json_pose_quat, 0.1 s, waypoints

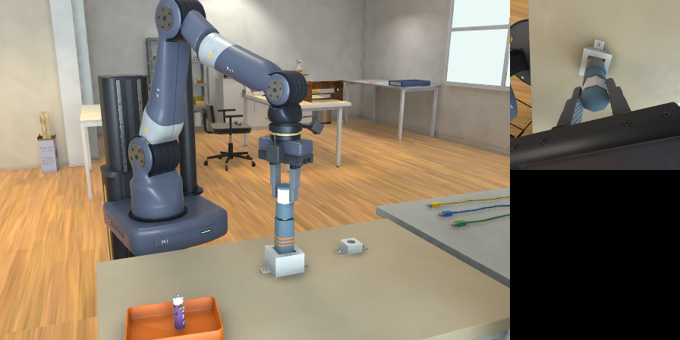R 475 131 177, 0 0 -100, 96 28 0, 36. Camera 1214 -432 480, -81 53 -26, 55 83 -1
{"arm": {"position": [0.475, 0.131, 0.177], "rotation": [0.001, 0.600, 0.800, 0.000], "gripper": 0.036}}

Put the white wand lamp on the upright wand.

{"arm": {"position": [0.475, 0.131, 0.176], "rotation": [0.001, 0.776, 0.631, -0.001], "gripper": 0.000}}
